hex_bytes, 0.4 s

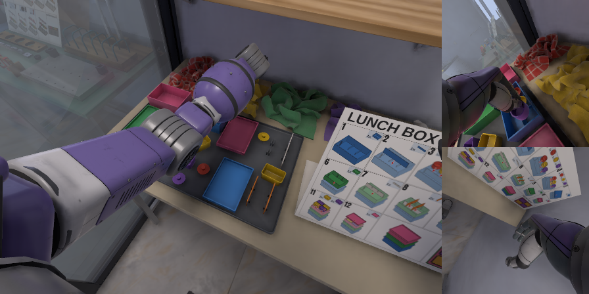R 327 285 -9, -9 55 -83, 68 64 36, 46, tips 15 16 124, 21 78 125, 4 78 125, -12 79 122. L -14 479 543, -5 100 4, 82 7 -57, 0, tips 16 -40 124, 19 -51 126, 7 -45 63, -10 -43 56. Base. Head 24 54. Camera 566, 0 81 59, 100 0 0

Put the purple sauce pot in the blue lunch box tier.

8008008008008008008538008008008008008008008008008008008007FD7EF80B800800800FF1800800800800800800800800800800800800800800800800800
